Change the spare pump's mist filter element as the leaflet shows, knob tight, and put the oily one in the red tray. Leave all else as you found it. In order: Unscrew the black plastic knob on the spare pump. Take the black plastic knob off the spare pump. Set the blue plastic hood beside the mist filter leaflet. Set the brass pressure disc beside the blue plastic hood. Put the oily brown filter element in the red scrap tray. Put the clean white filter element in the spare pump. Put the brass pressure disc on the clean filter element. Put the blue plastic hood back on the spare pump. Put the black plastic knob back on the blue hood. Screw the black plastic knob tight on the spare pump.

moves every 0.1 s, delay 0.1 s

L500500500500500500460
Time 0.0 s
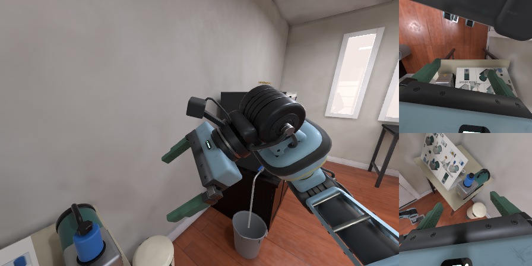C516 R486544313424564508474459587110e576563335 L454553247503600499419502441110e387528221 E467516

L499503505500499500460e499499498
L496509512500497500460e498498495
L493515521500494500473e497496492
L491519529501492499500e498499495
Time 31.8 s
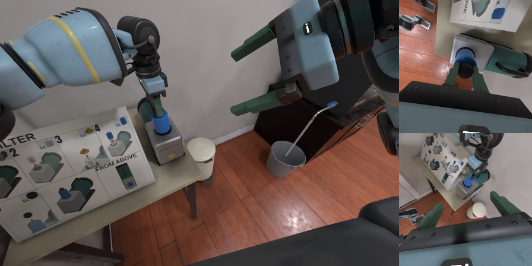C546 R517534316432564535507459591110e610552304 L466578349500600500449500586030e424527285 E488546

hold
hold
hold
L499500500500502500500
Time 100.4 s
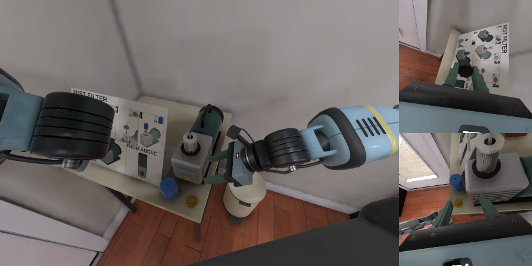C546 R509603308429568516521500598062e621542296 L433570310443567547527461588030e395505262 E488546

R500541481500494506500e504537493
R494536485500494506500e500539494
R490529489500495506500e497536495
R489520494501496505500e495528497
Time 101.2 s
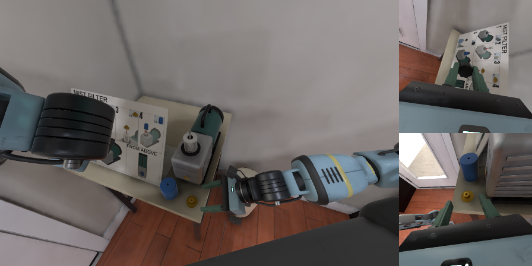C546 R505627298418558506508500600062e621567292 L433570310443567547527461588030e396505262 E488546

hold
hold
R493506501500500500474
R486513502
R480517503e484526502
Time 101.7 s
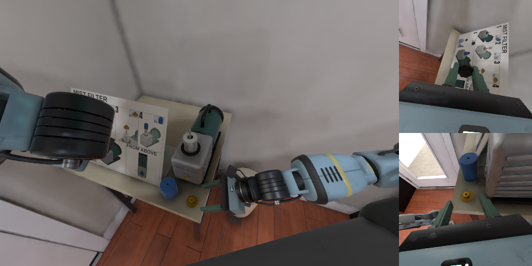C546 R504628298418558506508500600057e620568293 L433569310443567547527461588030e395505262 E488546

R479517503e483530499
R482514502e485524500
R487510501e489515501
R493505500e494507501
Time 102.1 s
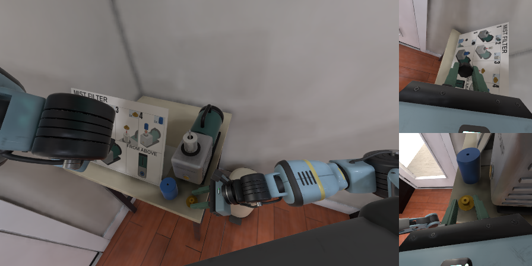C546 R495635299419558506507500600036e612580294 L433570310443567547527461588030e396505262 E488546

Re498502500
R500500500
hold
R500500500500500501464
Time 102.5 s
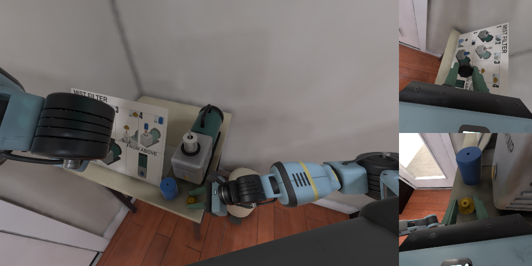C546 R494636300419558506508500600036e611580294 L433570310443567547527461588030e396505262 E488546

hold
hold
hold
hold
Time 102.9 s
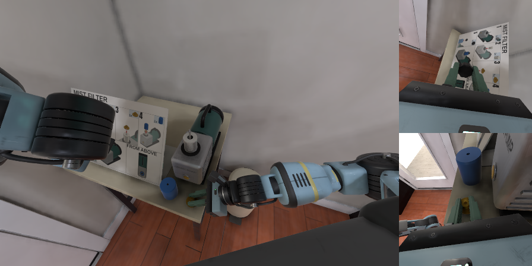C546 R494636300418557506508500600017e611581294 L433570310443567547527461588030e396506262 E488546

hold
R500499500
R500490500500501500500
R500479501
R501468502500503499500e505486504
R502459504500505499500e506483504
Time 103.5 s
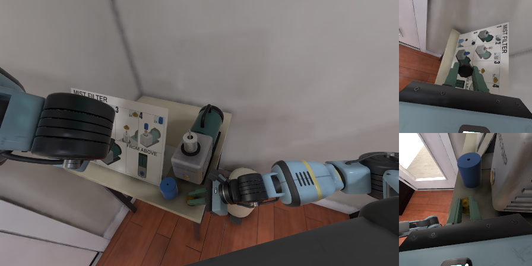C546 R494632300418557507509500600016e612579294 L433570310443567547527461588030e396505262 E488546

R503454506500505500500e507480504
R503451508500505500500e506477506
R503451510500505499500e504475507
R503451512500505499500e503473507
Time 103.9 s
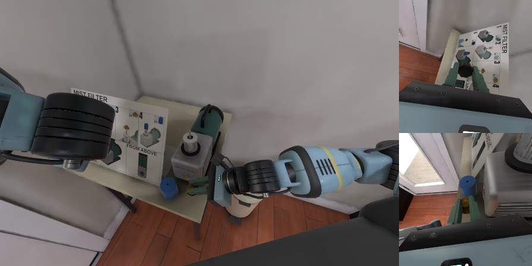C546 R495612302419558513516500599016e615570296 L433570310443567547527461588030e396505262 E488546

R502452515500505500500e502471507
R502453517500505500500
R501454520500505500500
R500455524500506500500
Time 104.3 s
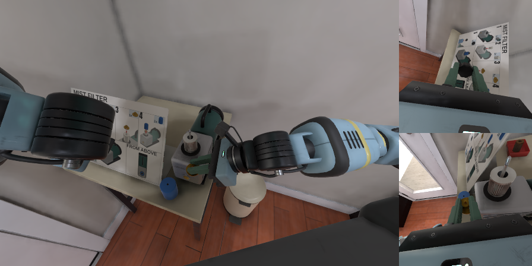C546 R496588310421558520525500597016e616555299 L433570310443567547527461588030e396505262 E488546

R497460530500507500500
R495466533500507500500e489480509
R495476533500508501500e491486507
R495487528501508501500e489494507
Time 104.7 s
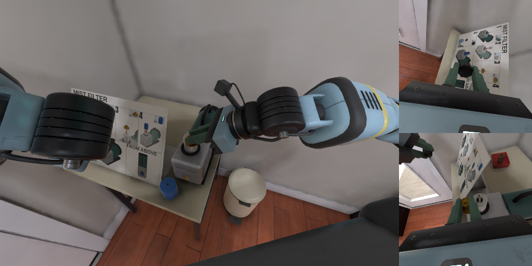C546 R494571323424558528535501594016e612547303 L433570310443567547527461588030e396505262 E488546

R497498518501507501500
R498505508500504500500
R500503503500502500500
hold
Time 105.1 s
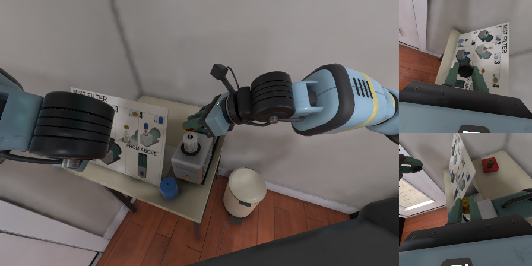C546 R493571329426558534542500591016e610548304 L433569310443567547527461588030e395505261 E488546

hold
hold
hold
R500502500
R500504500
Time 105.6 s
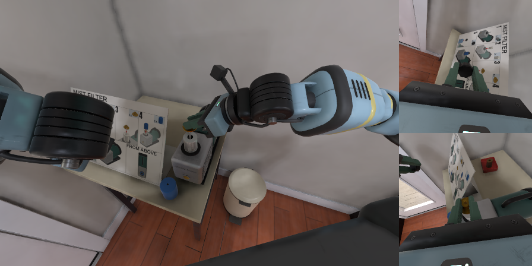C546 R493571329426558535543500590016e610548304 L433569310443567547527461588030e395505261 E488546

R500505500
R500505499
R500505500
R500505500
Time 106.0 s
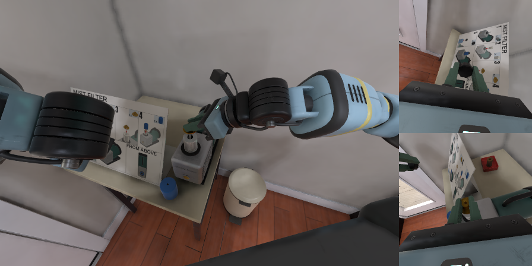C546 R493573329426558535543500590016e610549304 L433569310443567547527461588030e395505261 E488546

R500505500
R500506500
R500506500
R500505500
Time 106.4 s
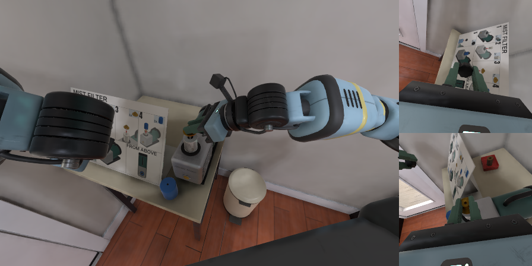C546 R493576329426558535543501590016e610551304 L433569310443567547527461588030e396505261 E488546

R500505500
R500505500
R501506500
R501505500
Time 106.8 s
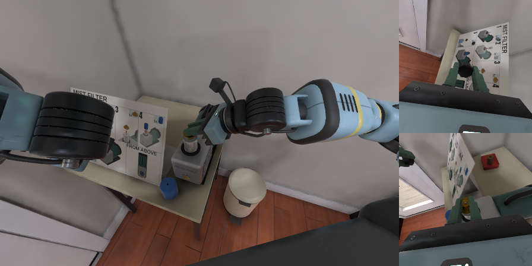C546 R493578329426557535543500590016e610552304 L433569310443567547527461588030e396505261 E488546

R500505500
R500505500
R500505500
R501505500
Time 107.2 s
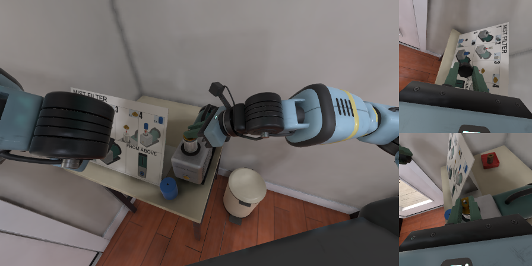C546 R493580329426558535543500590016e610553303 L433569310443567547527461588030e395505261 E488546

R501505500
R500506500e502501499
R500505499e499499500
hold
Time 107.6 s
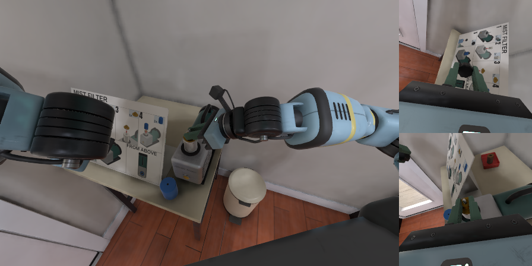C546 R493582330426557535543500590016e610555303 L433570310443567547527461588030e395506262 E488546

hold
R500500500500500500500
hold
hold
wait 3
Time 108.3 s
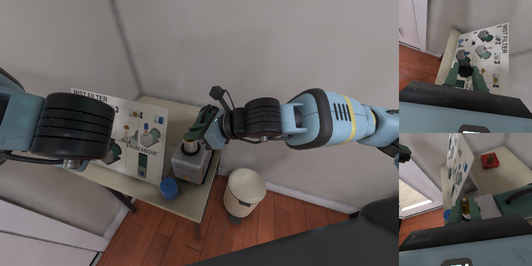C546 R493582329426557535543500590016e610555303 L433570310443567547527461588030e396505262 E488546

R500501500499500499540
R500501500499500499540
R500500500499500500540
R500500500500500500536
hold
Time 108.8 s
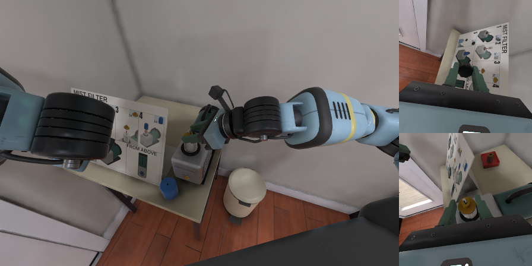C546 R493582329426558535543501590058e610554303 L433570310443567547527461588030e396505262 E488546

hold
R502496499
R504486498
R506479497500501500500
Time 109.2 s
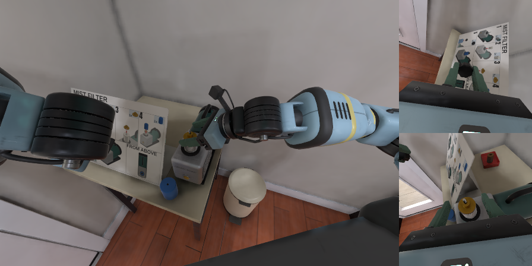C546 R493581329426558535543500590072e610554303 L433570310443567547527461588030e396505262 E488546

R506479497500503499500
R504483497499505499500
R501489496499507498500
R498494494498509497500
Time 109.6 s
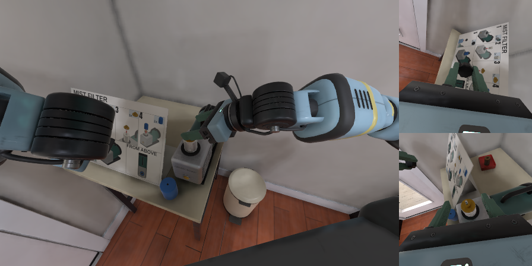C546 R496572328429559539548500588072e610549304 L433570310443567547527461588030e395505262 E488546

R495496491498510496500e482491511
R491499486497512496500e473490515
R486505479496515495500e460494520
R482513474496516495500e448497521
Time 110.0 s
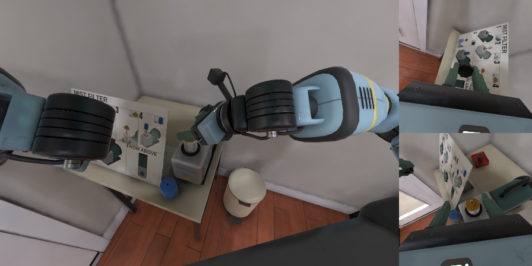C546 R493572323440564547562501579072e598546310 L433570310443567547527461588030e395506262 E488546

R480520471496517496500e440501519
R481529469496517496500e436509515
R482535469496516497500e437516509
R485539471497516498500e441520503
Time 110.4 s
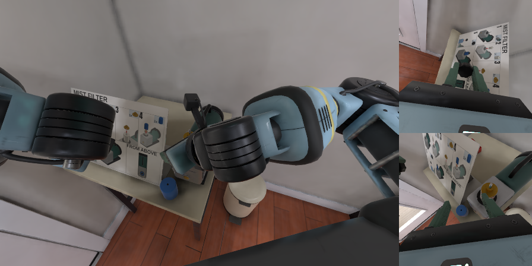C546 R484582310457571556579500561072e572549316 L433570310443567547527461588030e396505262 E488546

R487542474498515499500e446513499
R489545477498515499500e449501496
R491548482498516499500e451496493
R493546489498516499500e456496491
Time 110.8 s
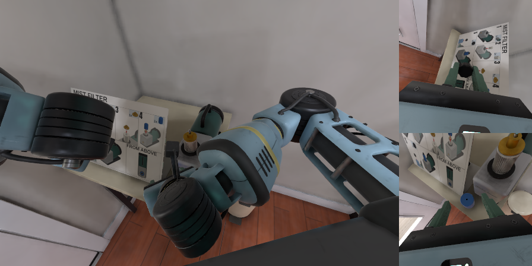C546 R479598300470573562590500543072e554553315 L433570310443567547527461588030e396505262 E488546

R495541496497515499500e466497492
R497531502497513499500e478499494
R499520506498509499500e489502496
R500511505498505500500e499505499
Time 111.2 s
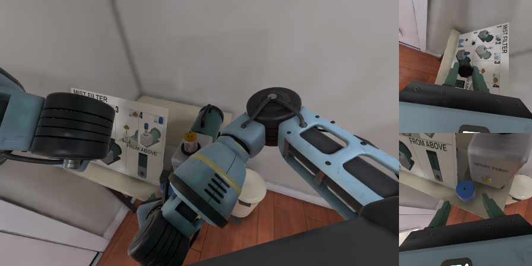C546 R477616298486575565598499522072e539552312 L433570310443567547527461588030e396505262 E488546

R500505502
R500501501
hold
hold
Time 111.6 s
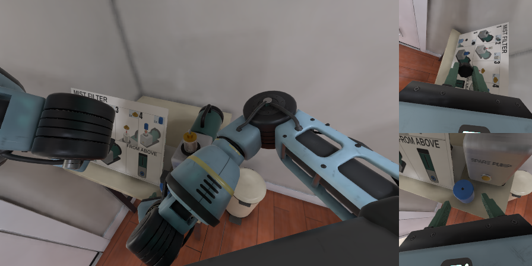C546 R477619299489576564598500518072e538553311 L433570310443567547527461588030e396506262 E488546

hold
R499506505
R497513512
R495520517
R494523520
R496523520
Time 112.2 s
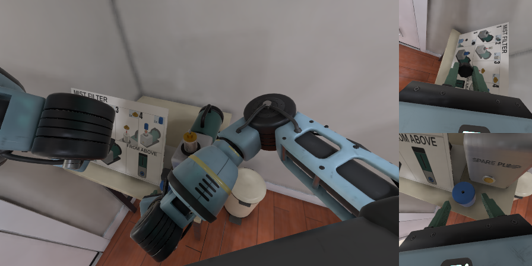C546 R475625305489576564598500517072e540557311 L433570310443567547527461588030e396506262 E488546

R497520517500500500500
R498515513
R498512509
R499506505
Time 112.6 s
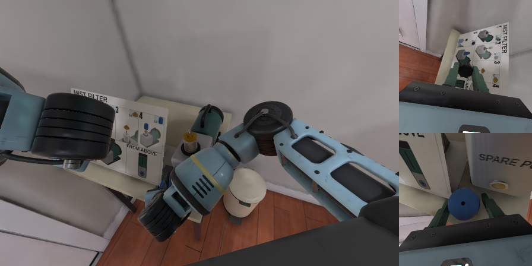C546 R474633312489576564598499517072e541560311 L433570310443567547527461588030e396506262 E488546

hold
hold
hold
R500500501500500500476
hold
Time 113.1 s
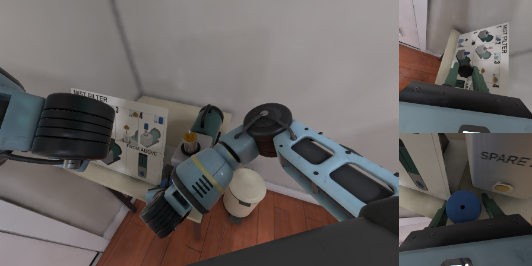C546 R474634312489576564598500518072e541561311 L433570310443567547527461588030e396506262 E488546

R500500500
Re498497500
hold
hold
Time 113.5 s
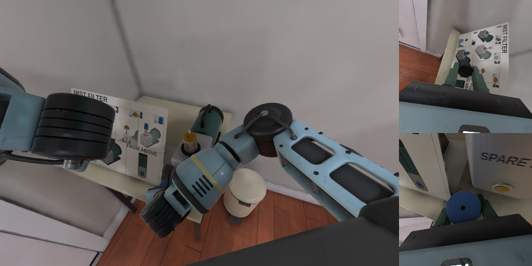C546 R474634313489576564598500518055e540560311 L433570310443567547527461588030e396506262 E488546

R500494500
R500484500500499500490
R500471500500497500500
R501459500500494500500e510471506
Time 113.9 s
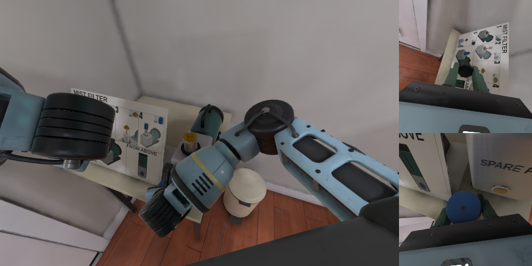C546 R474630312488576564598500519055e542556312 L433570310443567547527461588030e396505262 E488546

R502452499500492500500e514464506
R504449499501491500500e518464505
R507447499501490500500e523462504
R510447499501489500500e528462502
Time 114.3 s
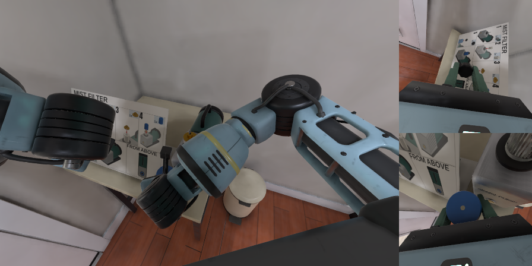C546 R475608312480575563595500531055e550540315 L433570310443567547527461588030e396506262 E488546

R513448500501488500500e534465500
R515449503501488500500e540466498
R517453509501487500500e548471495
R517454518501486500500e554476492
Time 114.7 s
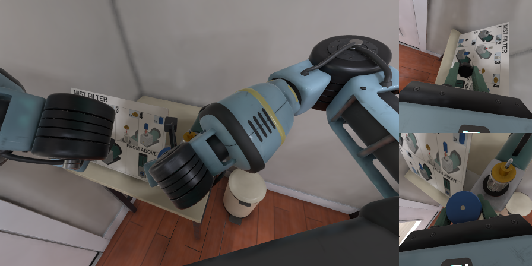C546 R481586313468574559588500548055e568525314 L433570310443567547527461588030e396506262 E488546

R517462526499486500500e556486490
R516466534499485500500e552490487
R513478535499486499500e541500490
R509490530499487499500e527505493
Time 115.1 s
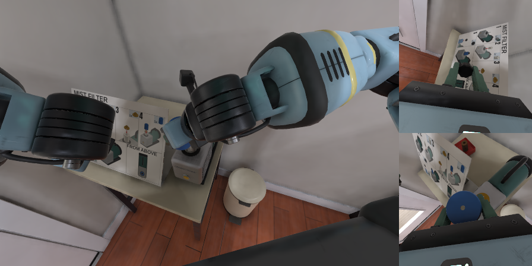C546 R487571323458575551577500564055e585521310 L433570310443567547527461588030e395506262 E488546

R504498520499489499500e516508497
R502504510500492500500e510509499
R501505504500496500500
R500503501500498500500
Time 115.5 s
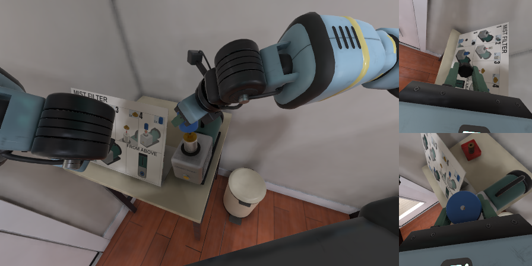C546 R490568332450576542566501576055e594523309 L433570310443567547527461588030e396505262 E488546

hold
hold
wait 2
R501508499
R502516497
